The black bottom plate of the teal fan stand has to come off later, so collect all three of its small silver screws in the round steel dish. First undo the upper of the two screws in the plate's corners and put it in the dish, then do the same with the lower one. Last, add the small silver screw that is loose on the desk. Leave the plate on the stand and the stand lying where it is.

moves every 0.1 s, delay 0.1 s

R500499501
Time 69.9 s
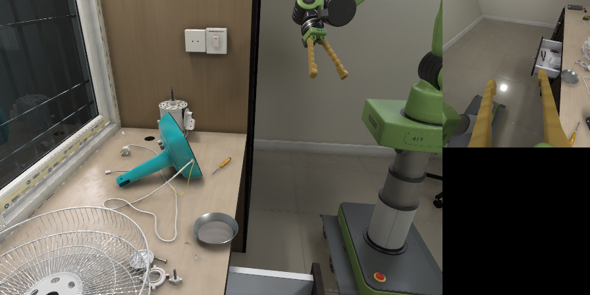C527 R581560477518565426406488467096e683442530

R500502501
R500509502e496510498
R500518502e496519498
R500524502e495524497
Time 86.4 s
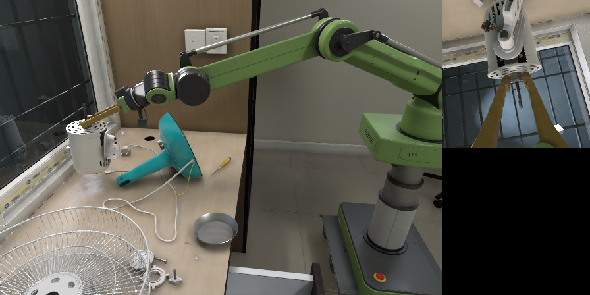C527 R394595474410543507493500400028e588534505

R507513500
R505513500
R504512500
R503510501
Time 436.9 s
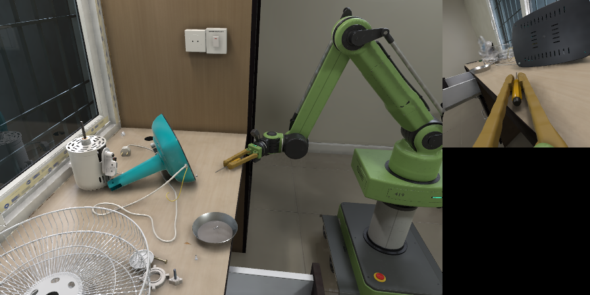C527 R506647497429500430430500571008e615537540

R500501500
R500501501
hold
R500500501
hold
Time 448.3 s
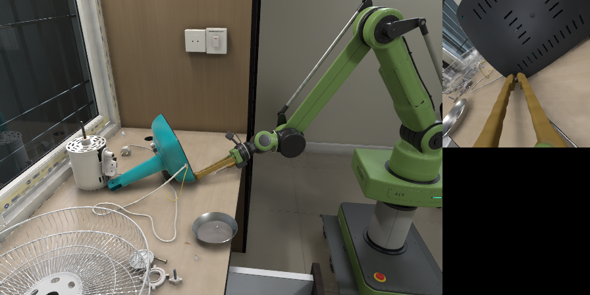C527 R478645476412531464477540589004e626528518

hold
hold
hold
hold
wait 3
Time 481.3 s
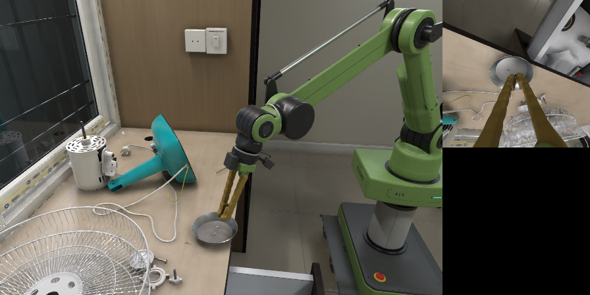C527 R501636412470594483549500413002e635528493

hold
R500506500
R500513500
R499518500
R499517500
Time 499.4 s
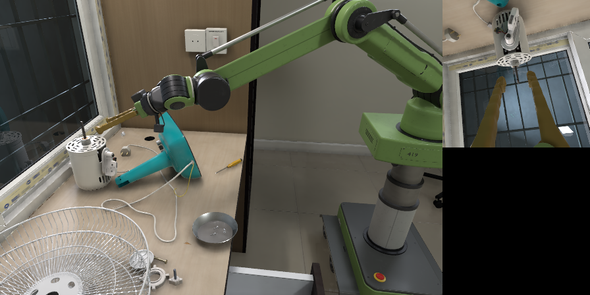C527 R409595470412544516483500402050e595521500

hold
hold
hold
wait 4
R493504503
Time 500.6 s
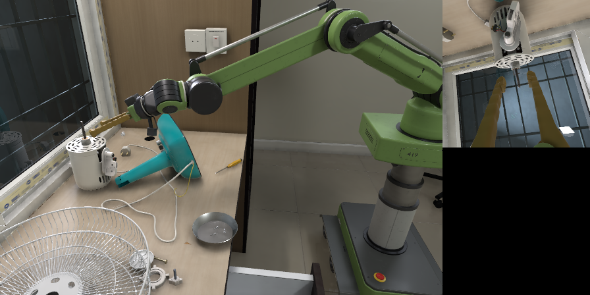C527 R402599471412544516482500402050e591528501

R479514505
R483512504
R487511504
R490509503
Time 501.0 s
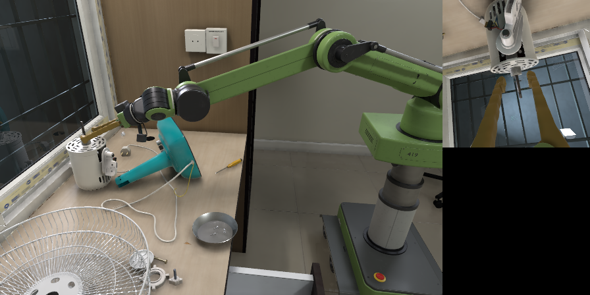C527 R394605473412544516482500402050e586542501

R493508503
R496504502
hold
hold
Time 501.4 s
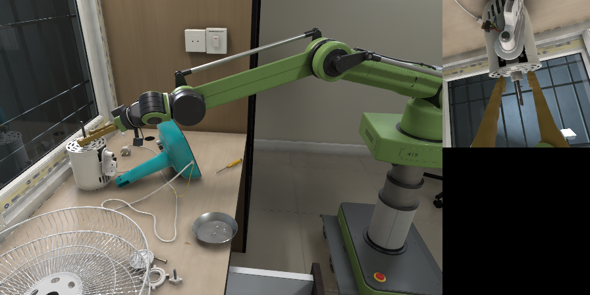C527 R391608474412544516483500402050e583549501

hold
R500500501
hold
R500500501
R500500501
R500501501
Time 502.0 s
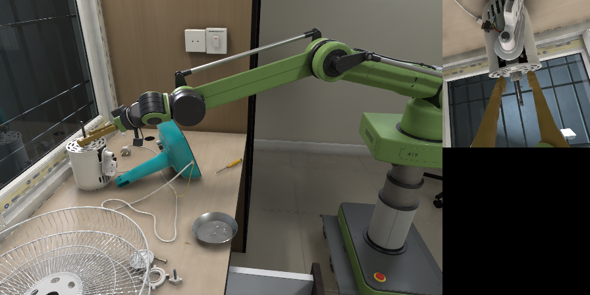C527 R391608473412544516483500402050e583550501

hold
R501500501
hold
R500500501
R500501501
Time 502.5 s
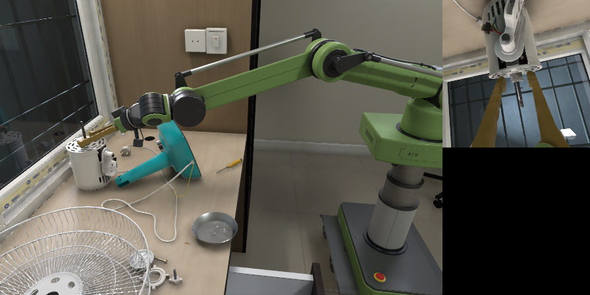C527 R391609473412544516483500402050e583550501

hold
hold
R501499501
hold
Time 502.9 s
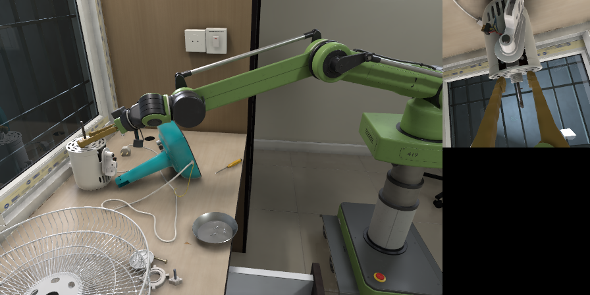C527 R391609473412544516483500402050e583550501

hold
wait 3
R500499502500500500460
R500498502500500500460
R500499501499500500460
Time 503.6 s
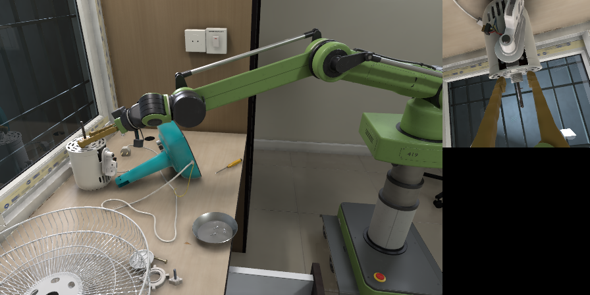C527 R391609473412544516483500402050e583550501

R500499501499500501460
R500499501500500501463
hold
hold
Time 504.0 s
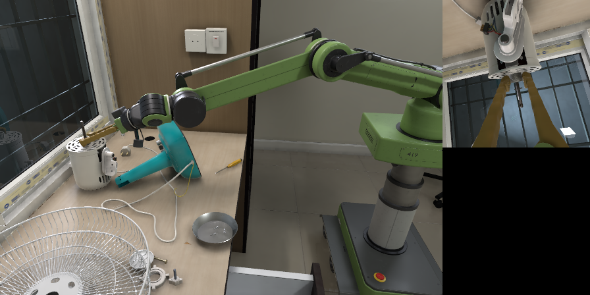C527 R391609473411543515483500402028e583550501

hold
hold
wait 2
R501494503
R502489503
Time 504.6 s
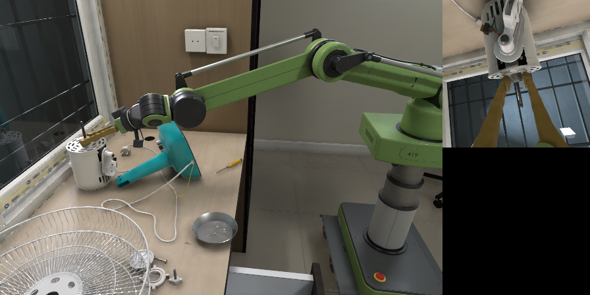C527 R391609473411543516483500402028e583550501

R502484502
R503481501
R504480501
R504482501
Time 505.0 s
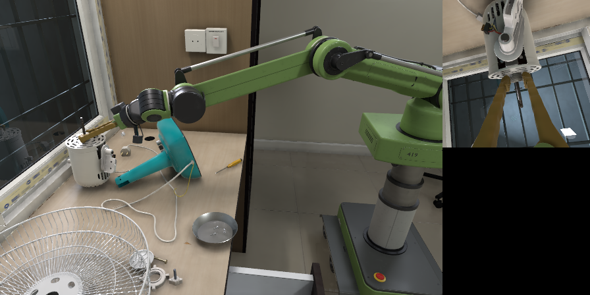C527 R391605474412544516483500402028e584547501

R503487501
hold
hold
hold
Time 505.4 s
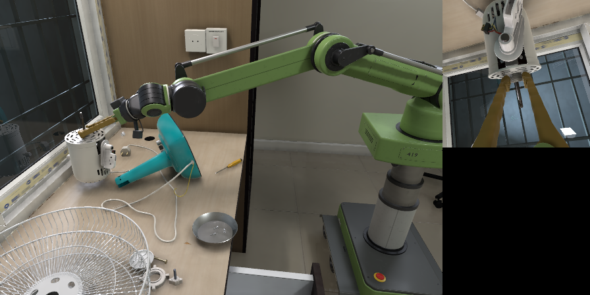C527 R392602474412544516483500402028e585545501

hold
hold
R503494501
R504493501
hold
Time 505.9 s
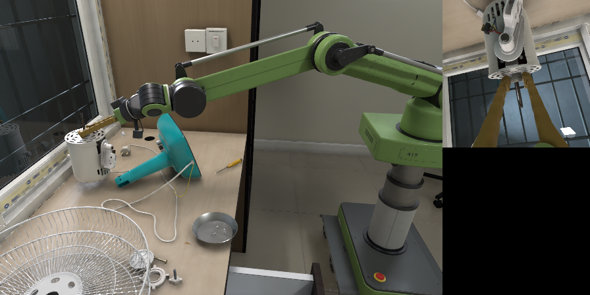C527 R392601474412544516483500402028e585545501

hold
hold
hold
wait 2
R502486503
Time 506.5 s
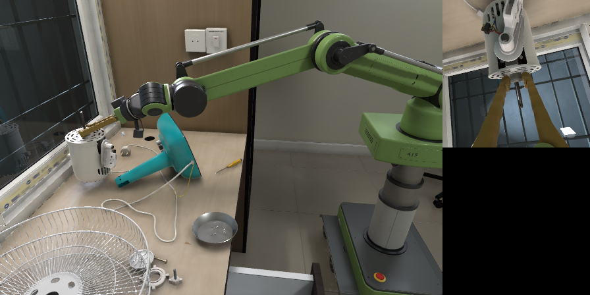C527 R392601474412544516483500402028e585544501

R503477505
R505472509
R505473514
R505477522
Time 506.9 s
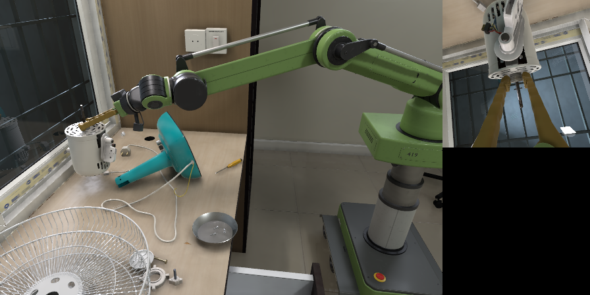C527 R393595475412544516483500402028e586540502

R506481529
R507486534
R507489535500501501500
R507491535
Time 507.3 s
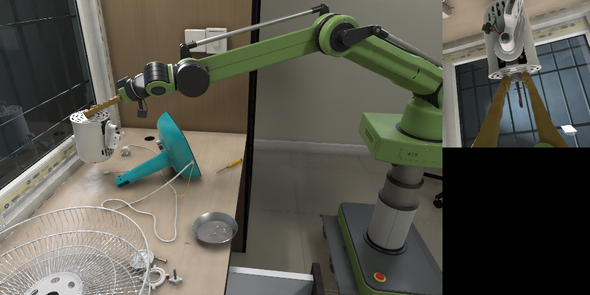C527 R394589486412544515483500402028e589531508

R507493536500502501500
R508494537
R508495535500502500500
R508495535
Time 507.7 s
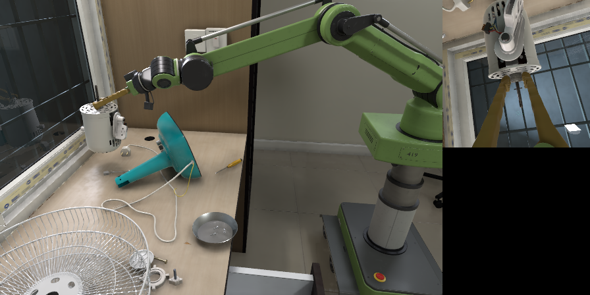C527 R397588501412543517481499402028e591524514

R508496535500502501500
R508496536500502501500
R508495536501502501500
R508495536500502501500
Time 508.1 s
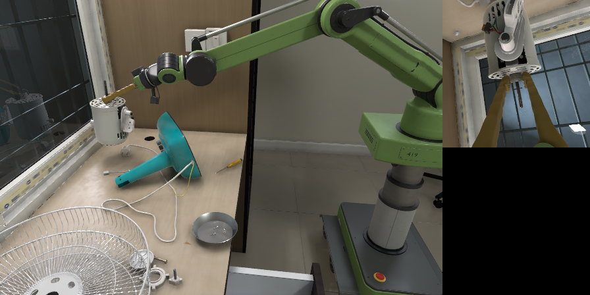C527 R400588515412544519478500402028e592520520

R508496535500502501500
R508496535500502500500
R509495536500502500500
R510496535500502501500
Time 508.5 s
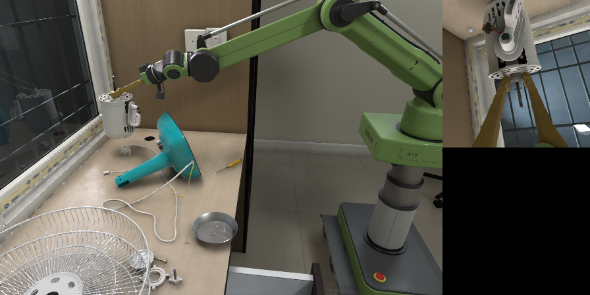C527 R402588530413544522476500403028e594516526

R513496534500502501500
R517497531500502501500
R522497529500502500500
R526499525500502500500
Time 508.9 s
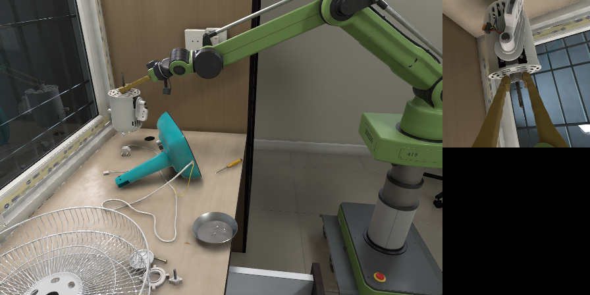C527 R407588544413543524473500404028e597512531

R529499520
R532499518500501501500
R533499517500502501500
R533500515
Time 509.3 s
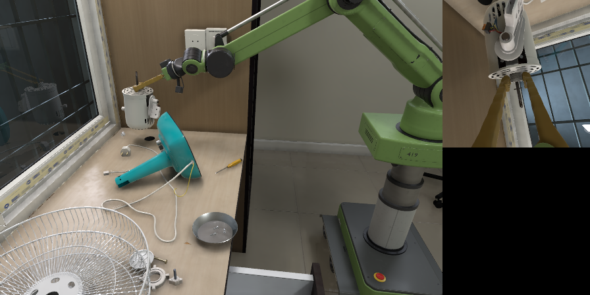C527 R419589553414544526472500404028e603504535

R533502515
R533504516500501500500
R532506515
R531508512500501500500
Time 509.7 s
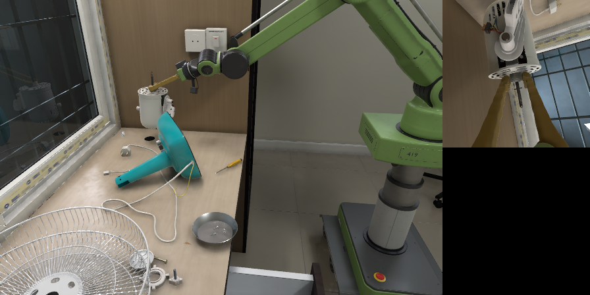C527 R432592559414543527470500405028e610496537

R530510511
R527513511
R523514510
R516515508
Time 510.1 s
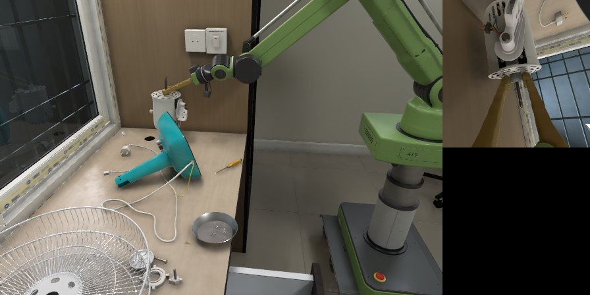C527 R444597563414544528469500405028e614492539

R510515506
R504513504
R502509503
R502506501
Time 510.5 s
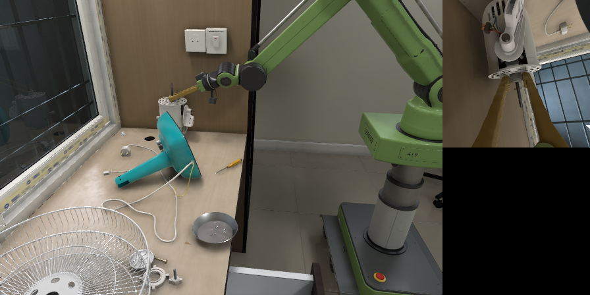C527 R449605566414544528469500405028e612494540

R502504500
hold
R502497501
hold
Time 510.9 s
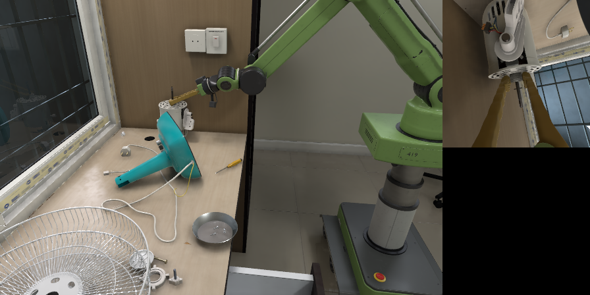C527 R449608566415544528469500405028e611495540

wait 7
R501497501
hold
R502497501
hold
hold
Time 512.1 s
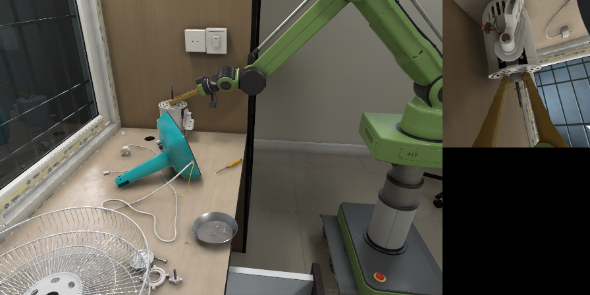C527 R449609566414544528469500405028e610496540

hold
hold
hold
hold
hold
R501498501
hold
R501499501
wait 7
R501496501500500501500
hold
hold
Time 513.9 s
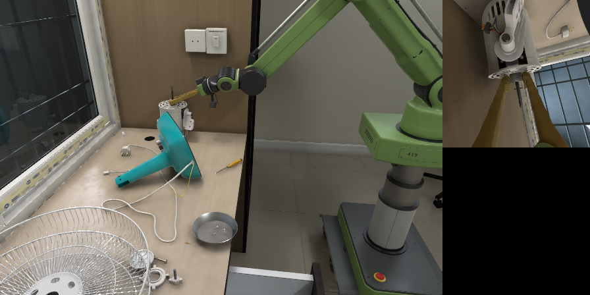C527 R449609566414543528469500405028e610496540

hold
R501499501500500500522
hold
hold
hold
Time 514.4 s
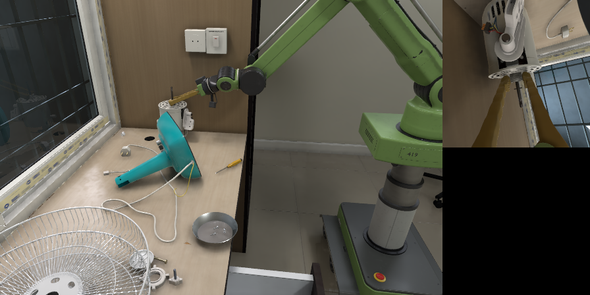C527 R449608566414543528469500405031e610496540

hold
hold
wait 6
R499501502
hold
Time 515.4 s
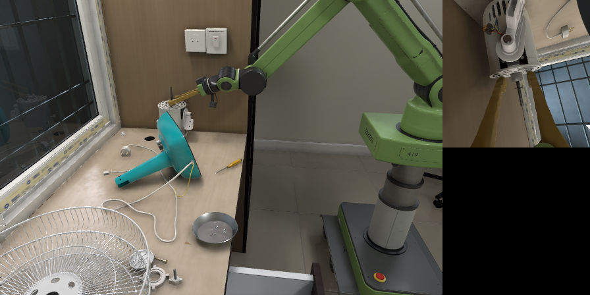C527 R449608566414543528469500405050e610496540

R500501501
hold
hold
R507493499
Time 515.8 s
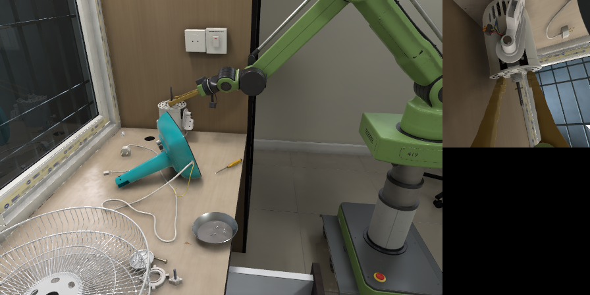C527 R449609566414543528469500405050e610496540

R515486497
R521480495499500499500
R523479493500499498480
R530482487501497495500
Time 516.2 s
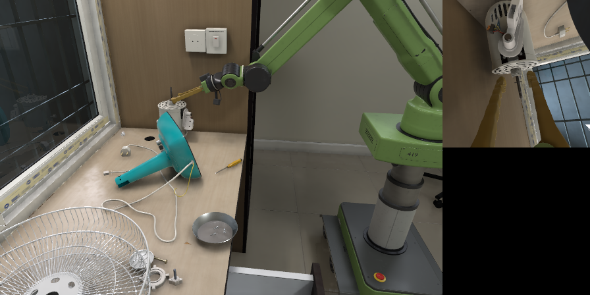C527 R454604564415544528469500405050e615491539

R536488481502496491500
R538497476504494488500
R539503474504492485500
R538508473504490484500
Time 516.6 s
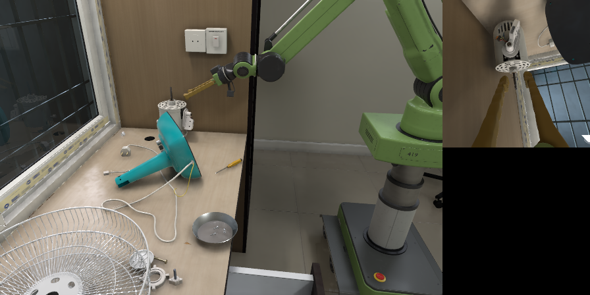C527 R468599556419553525475507403031e627480536

R537509473504489484500
R534511473503489485500
R533513474502488485500
R531515475501487486500
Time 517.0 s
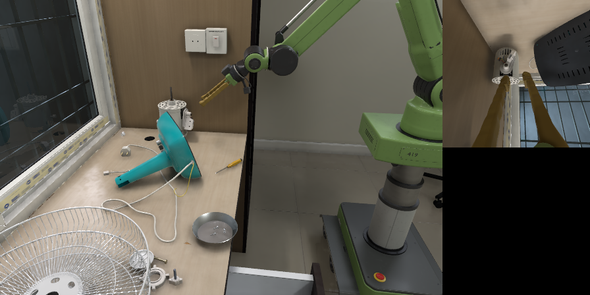C527 R484603544429568517492516402030e637474533

R529516476501486487500
R528517476501486487500
R527518476500485488500
R525519477499484488500
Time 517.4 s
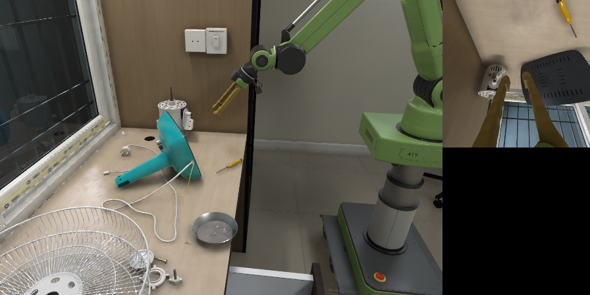C527 R496609533441580507514518403030e641472531

R524520477499484489500
R523522478499484490500
R522522478498484490500
R520523479498483491500
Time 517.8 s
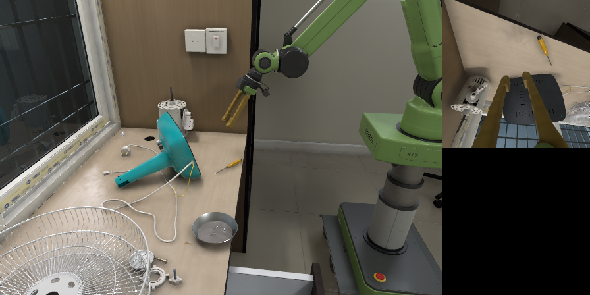C527 R507618523453588494538514409030e640472531

R519524479497483491500
R518523481497484492500
R516521483497485493500
R513516487498489494500
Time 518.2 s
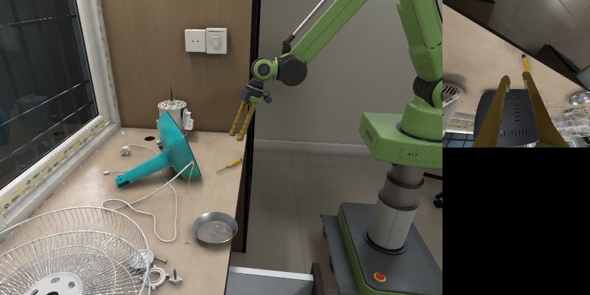C527 R515628514467593482560506420030e634475530

R508511492498492496500
R504505497
hold
R501499501500500499500
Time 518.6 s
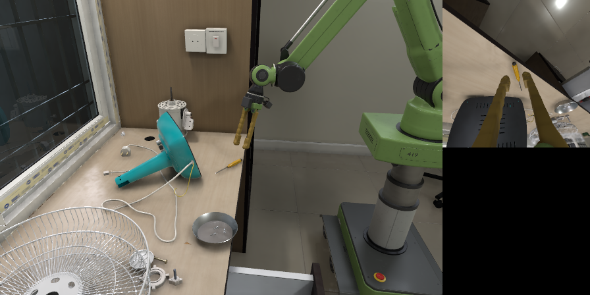C527 R519633509475594476569500428030e631478530

hold
hold
hold
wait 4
R495508497
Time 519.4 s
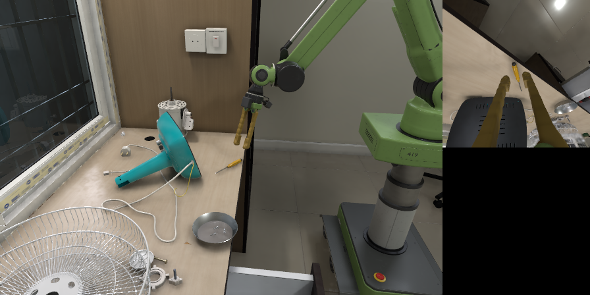C527 R519633509475594476569500428030e631478530

R491517493
R488525490500499500500
R490526491
R492523494
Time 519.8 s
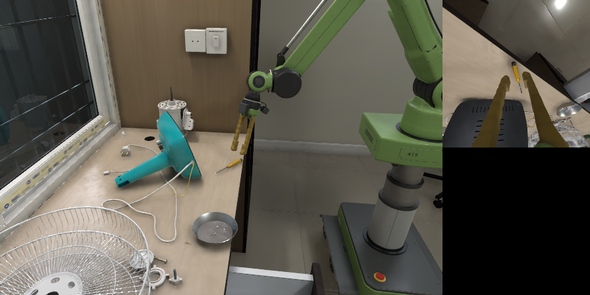C527 R516639507475594476570500428030e625482529

R495517497
R498512499
R499510500
hold
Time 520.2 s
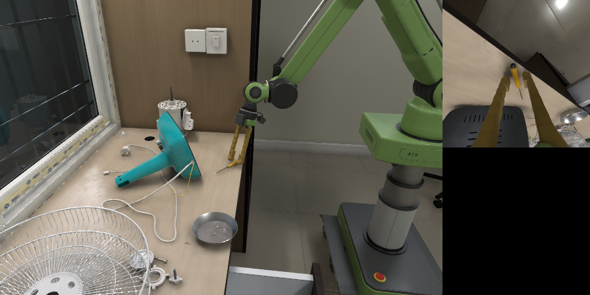C527 R513648504475594476570500428030e618488528

R500501501
hold
hold
R500500501500500500470
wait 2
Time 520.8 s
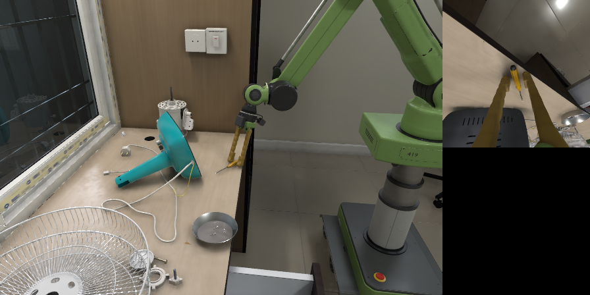C527 R513649504475594476570500428030e617488527

hold
hold
hold
hold
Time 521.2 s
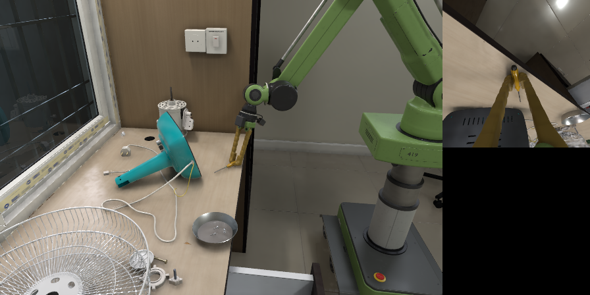C527 R513649504475594476570500428013e617488527

hold
hold
hold
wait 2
R498492501500498500500
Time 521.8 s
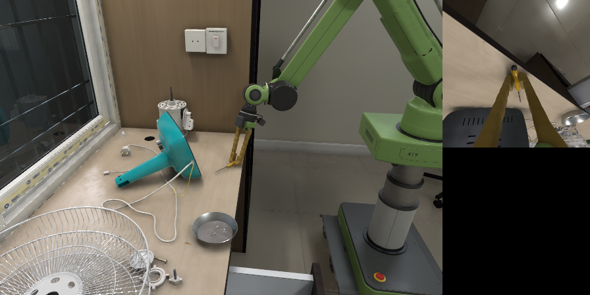C527 R513649504475594476570500428012e617488527

R496485502500496500500
R494488504500494500500
R492495504499492500500
R489499504499491500500
